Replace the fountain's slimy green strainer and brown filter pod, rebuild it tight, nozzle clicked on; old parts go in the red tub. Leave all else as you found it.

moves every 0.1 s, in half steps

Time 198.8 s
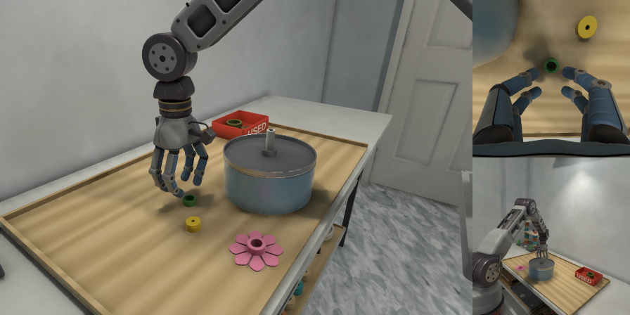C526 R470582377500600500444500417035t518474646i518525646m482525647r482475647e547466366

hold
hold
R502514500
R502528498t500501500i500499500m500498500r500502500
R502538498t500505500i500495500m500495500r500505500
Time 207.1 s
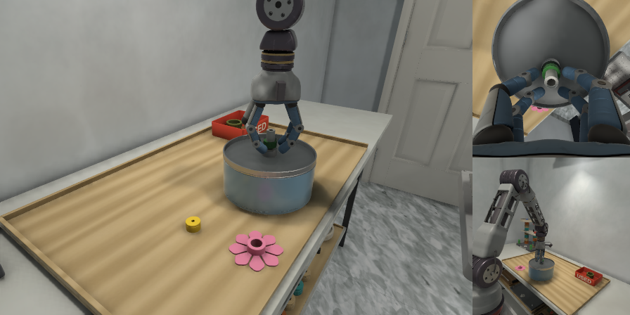C526 R516562385500600500600500509035t518474646i518525646m482520646r482480646e584436367

R508500501500446500500r500495501
R512500503500416500500m500503501
R515500507498394498500
R515498509498384498500
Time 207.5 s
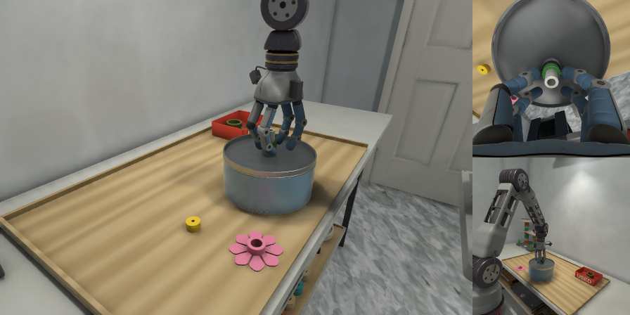C526 R519562386500600500576500565033t518475646i518524646m482524647r482476646e585435367

R513500513500380500500
R509500515500380502500
R506500518500380500500
R502500518498380500500
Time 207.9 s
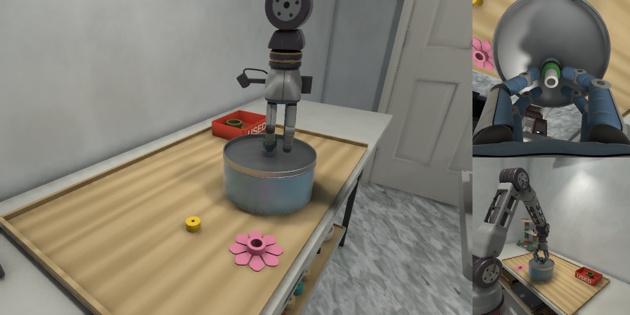C526 R520562389500600500504500600033t518475646i518524646m482524647r482476646e586435368

R500500518498378500500
R496500518500378500500
R491498515500378500500
R487500513500380500500
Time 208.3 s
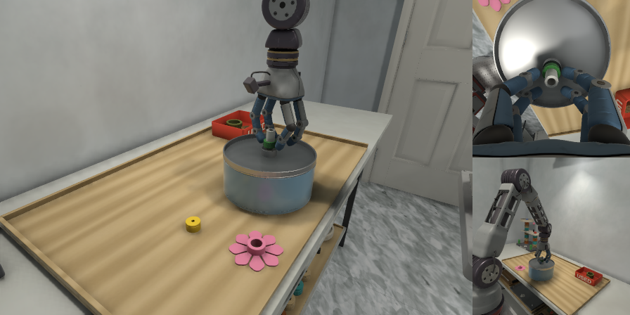C526 R519562392500600500427500569033t518475646i518524646m482524647r482476646e586435369

R485500511500380500500
R483500508500380500500
R482500504500378500500
R482500500500378500500
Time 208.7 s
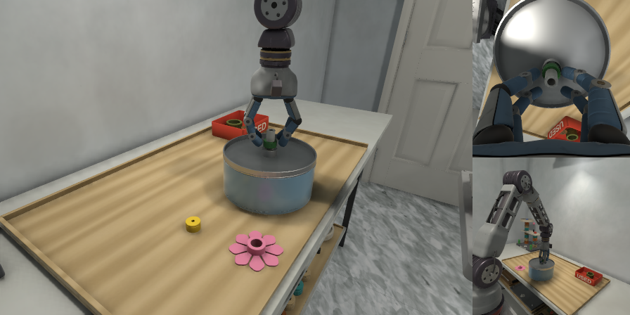C526 R516562393500600500400500503033t518475646i518524646m482524647r482476646e583437370

R482498498500380500500
R483500494498380498500
R485500489498380498500
R487500485500378500500
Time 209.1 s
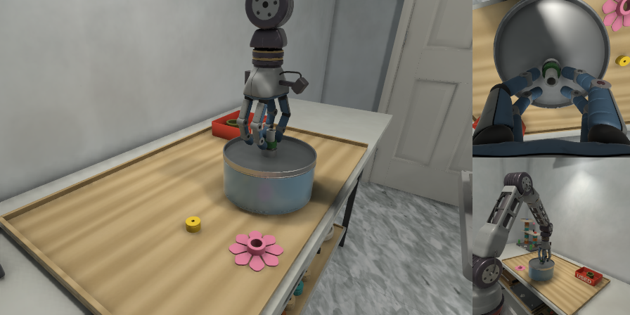C526 R513562392501600500431500427033t518475646i518524646m482524647r482476646e581438370

R490500483500378502500
R494500482498380500500
R498500482498380500500
R500500484500388500500t501502500i500497500m500497500r500502500
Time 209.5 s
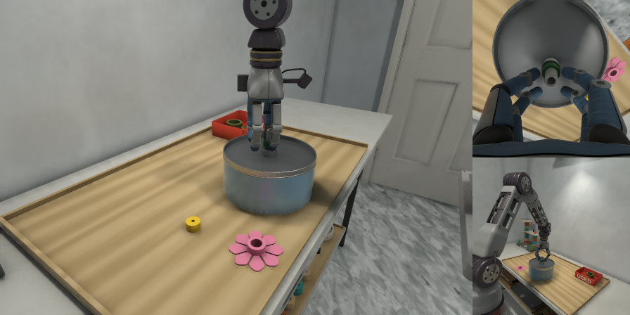C526 R512562388500600500519500402033t518475646i518524646m482524647r482476646e581438369

R503500486500406500500t501506500i500494500m500493500r500506500
R503500490500434500500t500509500i500491500m500490500r500509500
R504500496500468500500t500510500i500490500m500495500r500510500
R502500500500490500500t500499500i500501500m500494500r500504500
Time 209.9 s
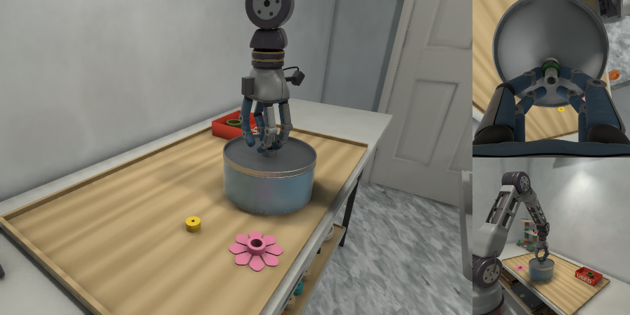C526 R512562387500600500555500416023t519481648i518520648m482516647r482485646e581437368

Rm500496500r500504500
Rt500507497i500490496m500493497r500504498
Rt500513496i500482494m500488494r500511495
R500500500500504500500t500516495i500478492m500484492r500515493
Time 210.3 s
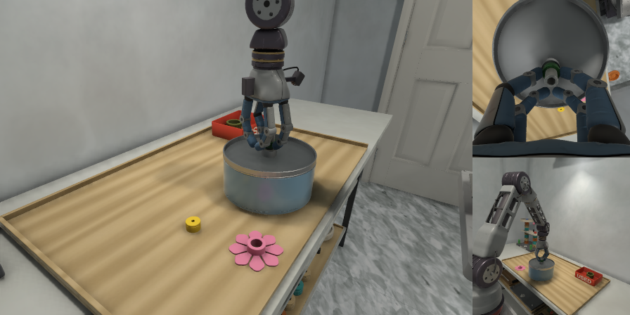C526 R512562387500600500555500416022t519481647i518519647m482507643r482492643e581437368

R498500502500510500500m500488495
R498500504500528500500r500508496
R497500506500550500500m500492497
R497500512500580500500
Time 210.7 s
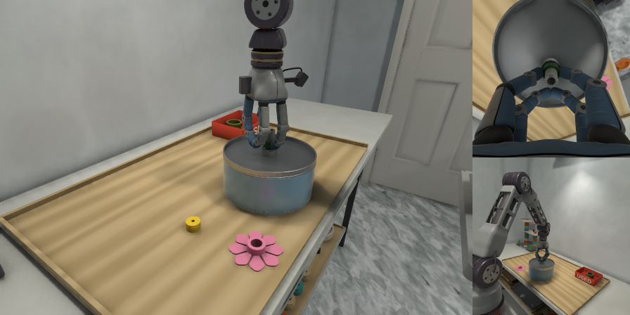C526 R512562388500600500532500405021t519482647i518519647m482505643r482493643e581438368

R498500516500604500500
R502500518500618500500
R506500518502622500500
R507500515502622500500
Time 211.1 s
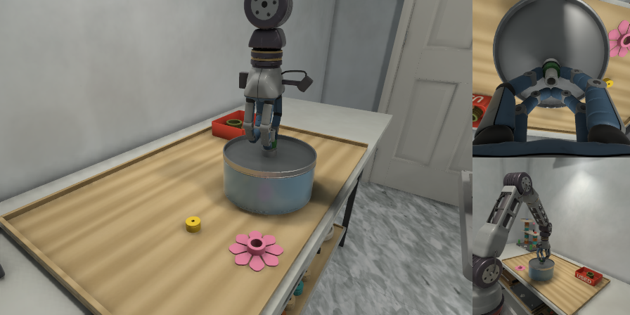C526 R512562391500600500453500412021t519482647i518519647m482505643r482493643e581438370

R511500515500622500500
R515500511500622500500
R517500508502622500500
R518500504502622500500
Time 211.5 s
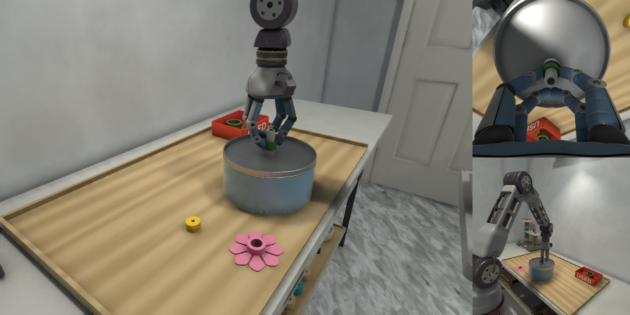C526 R515562393500600500403500476021t519482647i518519647m482505643r482493643e582437371

R520500500500624500500
R520500496500624500500
R517500492500622500500
R515500489502622500500
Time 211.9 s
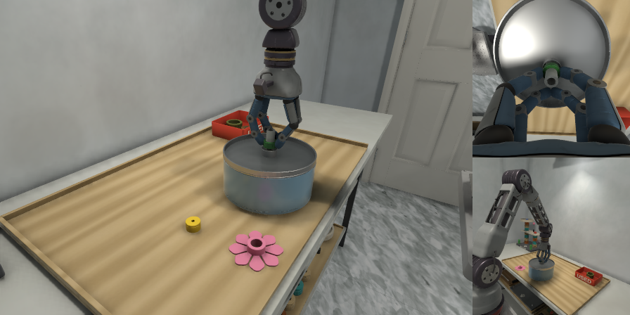C526 R518562393500600500413500549021t519482647i518519647m482505643r482493643e585436370

R513500485502622500500
R508500483500622500500
R506500481500622500500
R502500482500622500500
